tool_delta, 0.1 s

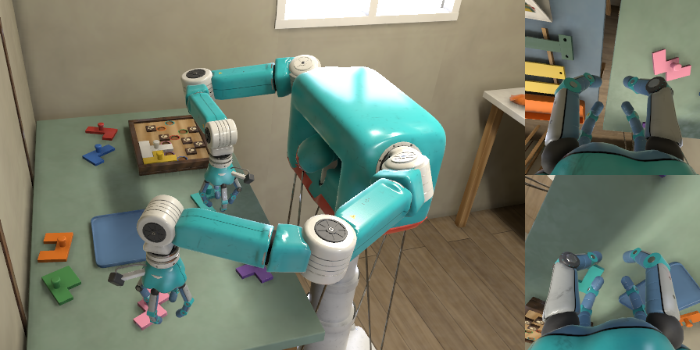R -63 900 1217, 1 100 0, -96 0 -29, 43, tips 0 -28 123, 28 0 123, 0 28 123, -28 0 123. L -140 815 749, 0 100 -1, -95 0 33, 45, tips 0 29 123, 29 0 123, 0 -29 123, -29 0 123. Base. Camera 993, 3 55 83, 100 -6 0

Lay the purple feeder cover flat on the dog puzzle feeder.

R563478500500500512500t500500500i500500499m500500500r500500500 L500500500500500500499t500499500i499500500m500500500r500500500 B500500500
